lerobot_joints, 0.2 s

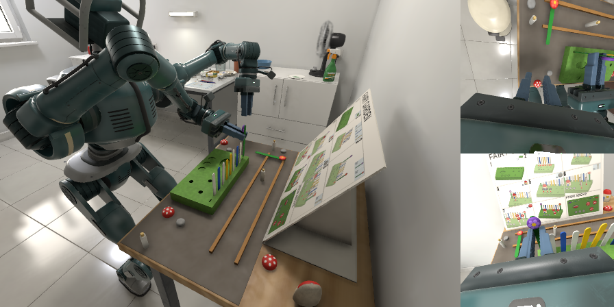R joints 125 -20 -117 107 -128 91 -47, 442 115 114, 97 0 -26, 1 -100 4, 11. L joints 134 69 -117 116 -64 82 -142, 396 261 131, 10 -26 -96, -13 -96 24, 24. Torso joints 234. Base. Camera 671 -448 432, -37 76 -54, 90 44 0
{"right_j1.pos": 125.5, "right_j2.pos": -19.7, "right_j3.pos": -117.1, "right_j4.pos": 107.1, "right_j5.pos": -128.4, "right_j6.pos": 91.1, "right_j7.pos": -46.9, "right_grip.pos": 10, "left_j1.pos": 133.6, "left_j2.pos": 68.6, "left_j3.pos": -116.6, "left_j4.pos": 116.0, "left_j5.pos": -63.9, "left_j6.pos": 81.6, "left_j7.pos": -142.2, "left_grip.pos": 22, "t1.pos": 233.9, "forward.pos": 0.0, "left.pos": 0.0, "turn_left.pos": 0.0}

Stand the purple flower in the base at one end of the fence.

{"right_j1.pos": 124.6, "right_j2.pos": -19.3, "right_j3.pos": -117.0, "right_j4.pos": 107.5, "right_j5.pos": -129.0, "right_j6.pos": 91.9, "right_j7.pos": -47.0, "right_grip.pos": 0, "left_j1.pos": 133.5, "left_j2.pos": 68.6, "left_j3.pos": -116.6, "left_j4.pos": 116.0, "left_j5.pos": -64.0, "left_j6.pos": 81.5, "left_j7.pos": -142.2, "left_grip.pos": 22, "t1.pos": 234.8, "forward.pos": 0.0, "left.pos": 0.0, "turn_left.pos": 0.0}
